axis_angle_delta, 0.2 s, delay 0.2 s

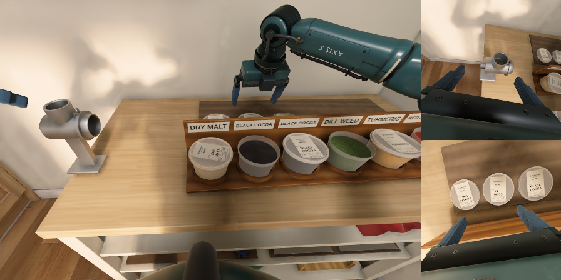R 596 -152 981, 31 3 -95, 7 -100 -1, 110. L 418 381 1091, 70 -10 -71, -14 -99 0, 110. Base. Head -2 41. Camera 113 -3 1248, 75 -3 -66, -4 -100 0

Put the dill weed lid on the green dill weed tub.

right position: 4.2 -3.1 -6.9; rotation: -0.18 0.93 -0.32 5.6
left position: 0.0 0.0 0.0
